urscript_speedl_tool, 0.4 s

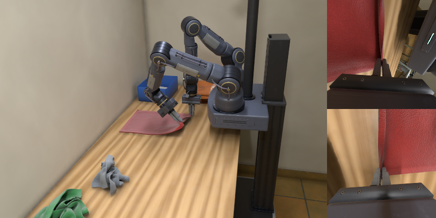R 134 789 1644, 0 100 -1, -96 0 28, 4. L 49 732 1442, 64 71 -31, 70 -70 -15, 4. Base. Camera 809, -2 41 91, 100 5 0

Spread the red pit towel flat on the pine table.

speedl(in_tool([0.001, -0.007, -0.003, 0.01, -0.01, 0.00]), a=5) # right
rq_move(186) # right
speedl(in_tool([0.000, 0.005, 0.005, 0.01, 0.00, 0.00]), a=5) # left
rq_move(206) # left
set_base([0.000, 0.000, 0.000])
